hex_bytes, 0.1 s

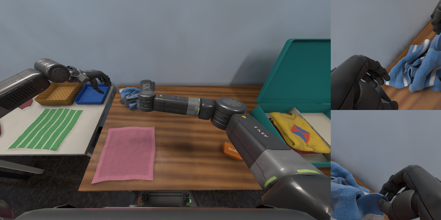R -113 445 488, -7 87 49, -12 -50 86, 3, tips 17 41 122, 21 60 125, 4 59 125, -12 54 122, -27 56 109. L -324 395 463, 9 99 13, -35 15 -92, 40, tips 15 -19 125, 21 -74 125, 4 -74 125, -13 -75 122, -28 -77 110. Base. Head 0 48. Camera 589, 0 78 62, 100 0 0

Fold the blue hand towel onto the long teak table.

7D08497757DE8147E4FFF80080080080080080080080080080080080080080080082E8117F483681581E954800800800800800800800800800800800800800800800800800800800800
